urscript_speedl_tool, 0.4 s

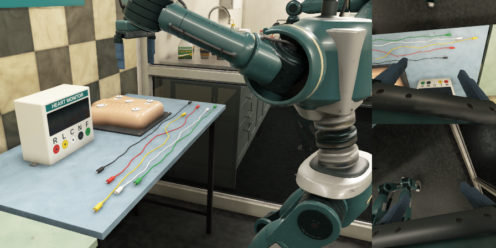R 442 247 1478, 0 100 0, 63 0 78, 110. L -147 183 1034, 0 100 0, -63 0 -78, 110. Base. Camera 538, 0 35 94, 100 -1 0

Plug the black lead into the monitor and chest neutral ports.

speedl(in_tool([0.000, 0.000, 0.000, 0.00, 0.00, 0.00]), a=5) # right
rq_move(0) # right
speedl(in_tool([0.000, 0.000, 0.000, 0.00, 0.00, 0.00]), a=5) # left
rq_move(0) # left
set_base([0.266, -0.087, 0.294])
